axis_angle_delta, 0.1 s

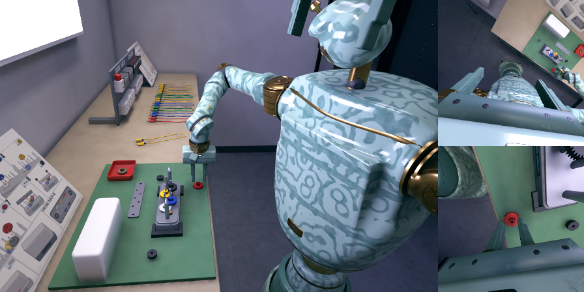R 283 -360 54, 1 0 -100, 94 -35 1, 28. L 298 107 595, 17 0 -99, 0 -100 0, 110. Base. Camera 594 389 631, -40 -78 -48, -90 44 4

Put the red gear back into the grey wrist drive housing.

right position: 0.0 0.0 -0.4
